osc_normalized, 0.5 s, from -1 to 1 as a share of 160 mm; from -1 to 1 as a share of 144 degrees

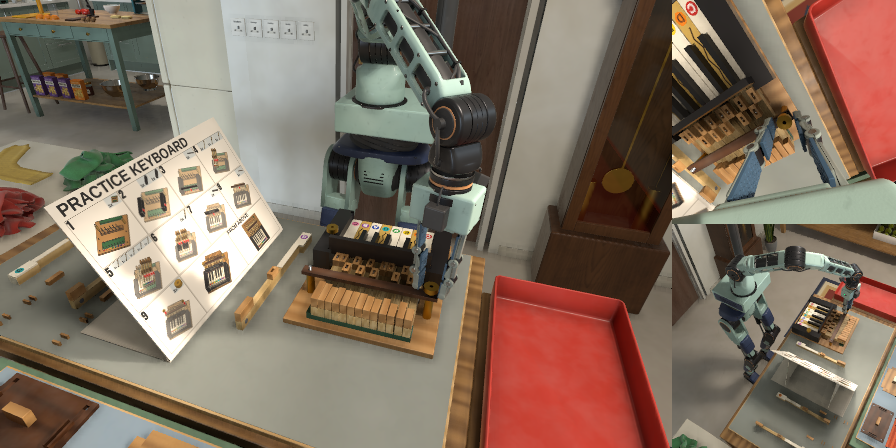R 564 250 108, 2 -2 -100, 23 97 -1, 34. Base. Camera 1150 294 579, -79 -30 -54, -35 94 0

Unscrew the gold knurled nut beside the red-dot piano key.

[-0.005, 0.001, -0.003, 0.010, -0.009, -0.417, 0.50, 0.000, 0.000, 0.000]
